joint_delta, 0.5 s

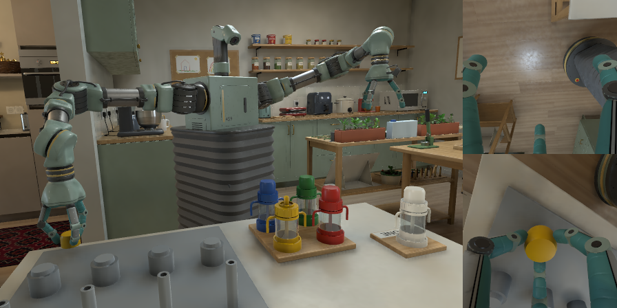R joints 76 108 -101 91 -107 77 77, 190 -683 54, 0 0 -100, 45 89 0, 38, tips 0 -27 146, 24 14 146, -23 13 146. L joints 117 47 -101 81 -119 128 -102, 526 338 337, 0 0 -100, 0 -100 0, 142, tips 0 82 147, 71 -41 147, -71 -41 147. Torso joints 327. Base. Camera 1006 -870 373, -72 67 -17, 68 73 -4

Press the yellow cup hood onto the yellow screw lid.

R496424626632395647606485t500509497i488493496m512493496 L498501501502500499502500 T501 B500500500
